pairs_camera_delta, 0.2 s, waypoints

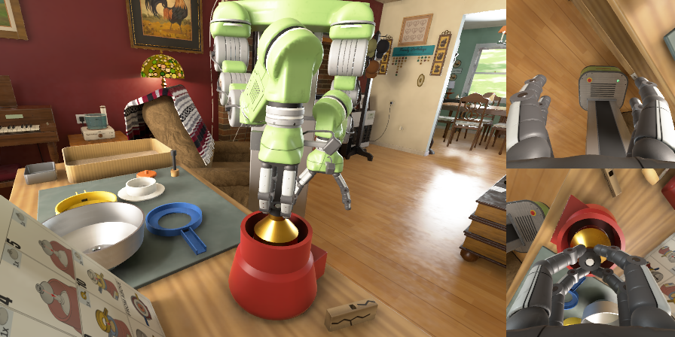R 43 69 458, -4 94 34, -23 33 -92, 10, tips 20 -13 145, 18 12 145, -18 8 144, -18 -9 145. L 187 89 720, -4 94 34, -99 -8 11, 126, tips 18 74 147, 18 -74 147, -18 -74 147, -18 74 147. Base. Camera 395, 4 -94 -34

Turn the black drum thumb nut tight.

R: position x=-1 y=+0 z=+0 rotation rx=-0.4 ry=+11.0 rz=+4.0 grip=+12 thumb thumb_x=-1 thumb_y=-9 thumb_z=+2 index index_x=+0 index_y=+9 index_z=+1 middle middle_x=+0 middle_y=+14 middle_z=+2 ring ring_x=+0 ring_y=-12 ring_z=+1 | L: position x=+0 y=+0 z=+0 | base forward=+0 left=+0 turn_left=+0.0
